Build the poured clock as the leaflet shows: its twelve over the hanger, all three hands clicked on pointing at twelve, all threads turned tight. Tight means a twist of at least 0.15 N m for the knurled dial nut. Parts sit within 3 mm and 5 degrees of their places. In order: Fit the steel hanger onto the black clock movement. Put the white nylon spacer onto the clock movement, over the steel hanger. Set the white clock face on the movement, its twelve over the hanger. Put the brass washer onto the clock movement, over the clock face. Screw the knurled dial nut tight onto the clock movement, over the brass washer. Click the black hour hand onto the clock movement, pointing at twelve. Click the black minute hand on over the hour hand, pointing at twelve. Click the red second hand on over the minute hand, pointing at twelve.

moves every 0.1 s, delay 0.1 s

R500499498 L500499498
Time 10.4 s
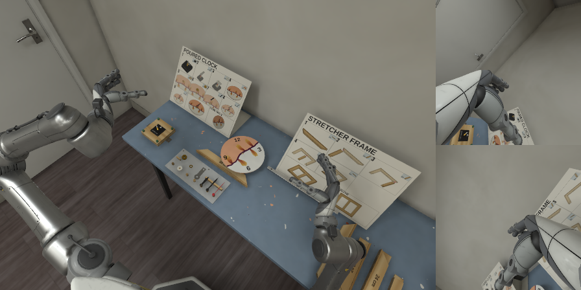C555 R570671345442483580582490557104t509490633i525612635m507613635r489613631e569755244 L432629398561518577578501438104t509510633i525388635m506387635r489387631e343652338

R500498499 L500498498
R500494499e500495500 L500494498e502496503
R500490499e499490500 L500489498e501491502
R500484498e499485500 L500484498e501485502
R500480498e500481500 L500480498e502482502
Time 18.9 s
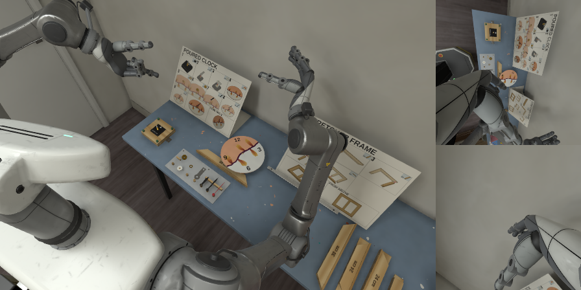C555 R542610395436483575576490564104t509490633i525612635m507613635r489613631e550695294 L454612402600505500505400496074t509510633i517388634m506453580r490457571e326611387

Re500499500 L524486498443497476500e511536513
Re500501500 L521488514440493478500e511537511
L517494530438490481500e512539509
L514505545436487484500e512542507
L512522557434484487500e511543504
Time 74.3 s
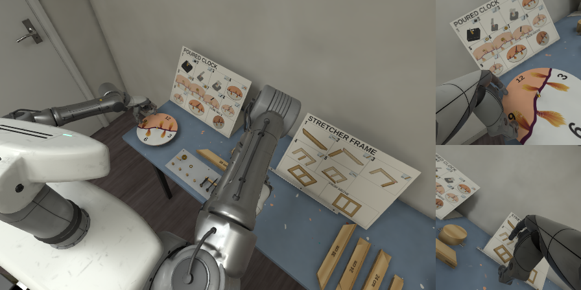C555 R536703342533585541550447569041t512511630i516590632m506547580r489544572e532610349 L412736456511599488429499430042t512489630i517409632m507453580r489456571e331665381

L509500490503500502500e502503499
L508500490503500502500
L508501489502500502500
L509500490502500502500
L509500490502500502500
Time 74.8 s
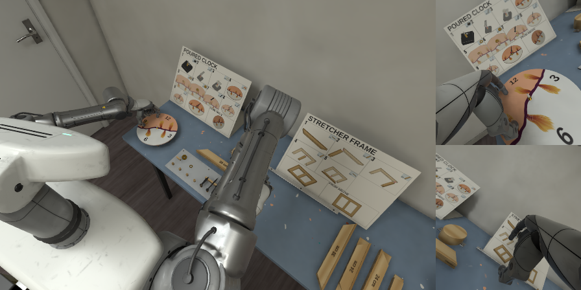C555 R536703342533585541550447569041t512511630i516590632m506547580r489544572e532610349 L416737451508599492429500430042t512489630i517409632m507453580r489456571e331667379

L509501490503500502500
L509501489503500502500
L509501489502500502500
L509500490502501502500
L509500490502500502500
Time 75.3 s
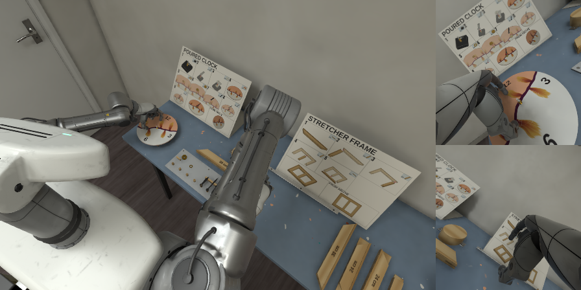C555 R536703342533585541550447569041t512511630i516590632m506547580r489544572e532610349 L421738447504600496429500430042t512489630i517409632m507453580r489456571e332671377

L508500490503500503500
L508500490
L507501491502500502500
L506501493
L504501495501500501500
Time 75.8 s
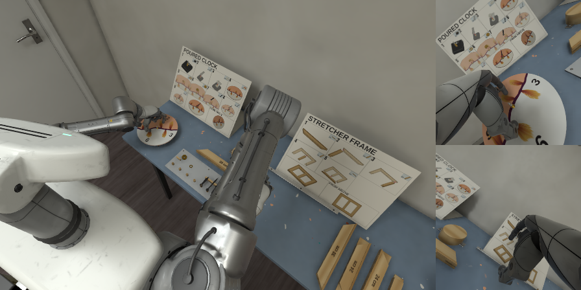C555 R536703342533585541550447569041t512511630i516590632m506547580r489544572e532610349 L424738443500600500429500430043t512489630i516409631m507453580r489456571e334675376

hold
hold
Li500501501
hold
L501502498
L500503498
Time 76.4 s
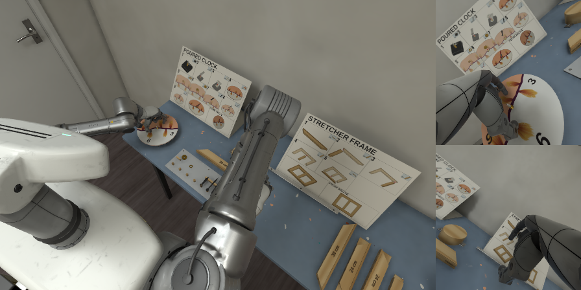C555 R536703342533585541550447569041t512511630i516590632m506547580r489544572e532610349 L425738443500600501429500430043t512490630i516409632m507453580r489456571e334676376

L500504498499503500500
L500504498499506500500t500499501
L500504498500505500500
Li501500500
hold
hold
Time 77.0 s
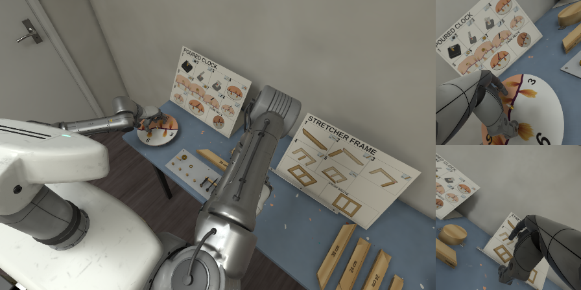C555 R536703342533585541550447569041t512511630i516590632m506547580r489544572e532610349 L425738443500600501425501434042t512489631i516409632m507453580r489456571e334674377

L500505498499506500500t500500499
L500505498499517500500
L500504498500519500500
L500504499500511500500
hold
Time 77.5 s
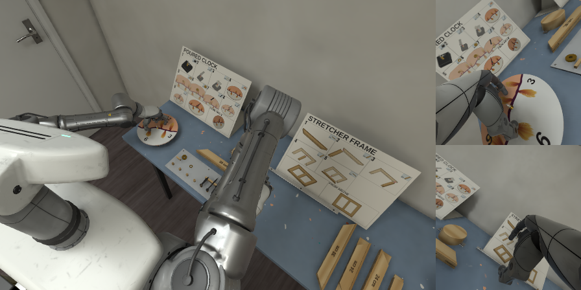C555 R536703342533585541550447569041t512511630i516590632m506547580r489544572e532610349 L425738443500600501414500449042t512489630i516409632m507453580r489456571e333668380

hold
L500493499t500498499i500501499
L500486498t501495495i500505495
L502478497500498499500t502492492i500508492
L503477493500495499500t502491494i500509494
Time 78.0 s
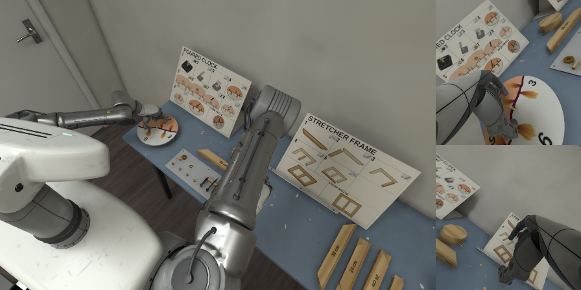C555 R536703342533585541550448569041t512511630i516590632m506547580r489544572e532610349 L425735443500600500413500450037t513486627i516413628m507453580r489456571e333665381

L507485487500491498500t502490497i501509497
L511496483499486497500i501510499
L514503479499483496500t501495500i501506500
L515504479500481496500i501505500
L515505478500480496500t500497500
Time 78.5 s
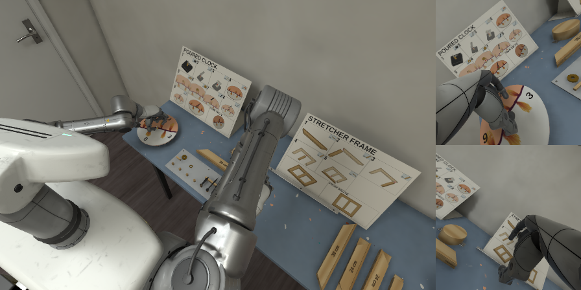C555 R536703342532585541550447569041t512511630i516590632m506547580r489544572e532610349 L430731435505600500427504432019t516475622i517426624m507453580r489456571e331672376

L515505478500480495500t501496500
L515504478500481495500t500498499i500502499
L515504478500481496500t501495498i501506498m500500498r500500498
L516505477499481496500t500499500i500501500m499500500r500501500
L516505477499481496500t500496500i500502500m499500500r500500499
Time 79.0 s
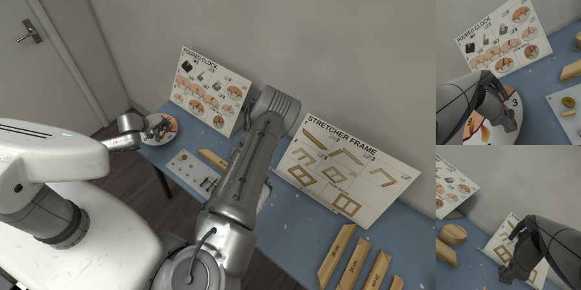C555 R536703342532585541550447569041t512511630i516590632m506547580r489544572e532610349 L438733425513599502455508411011t516469621i519432622m507453579r489456570e339691363

L516505477500481496500t500500501i499497501m500500502r500500501
L516505477500481497500m500500501
L516505477500480497500e532527477
L516505478499480496500t500501500
L516506478499481496500
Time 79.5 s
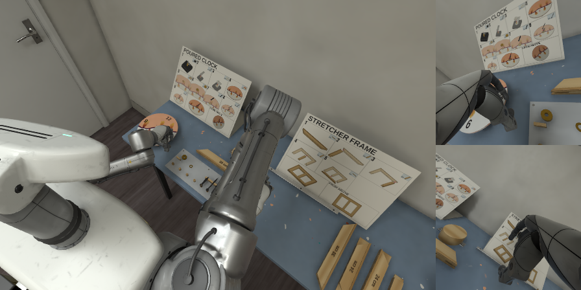C555 R536703342532585541550447569041t512511630i516590632m506547580r489544572e532610349 L445735414520598507489509401012t516469622i518429623m507453580r489457571e353708350

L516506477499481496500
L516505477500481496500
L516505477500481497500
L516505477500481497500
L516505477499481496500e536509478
